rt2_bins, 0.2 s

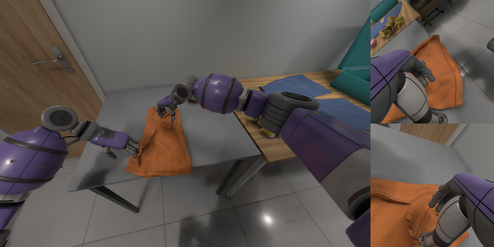R 612 -14 863, 0 0 -100, 71 70 0, 50, tips 15 14 125, 21 79 126, 4 79 125, -13 79 122. L 448 167 853, 0 0 -100, 9 100 0, 61, tips 15 -9 124, 21 -85 125, 4 -85 125, -13 -85 122. Base. Head -11 47. Camera 173 -16 1283, 67 -14 -73, -20 -98 0

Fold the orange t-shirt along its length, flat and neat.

0 127 128 123 131 127 116 123 128 128 128 128 128 128 128 128 128 128 128 128 128 129 123 127 129 124 92 128 128 128 128 128 128 128 128 128 128 128 128 128 128 128 128 128
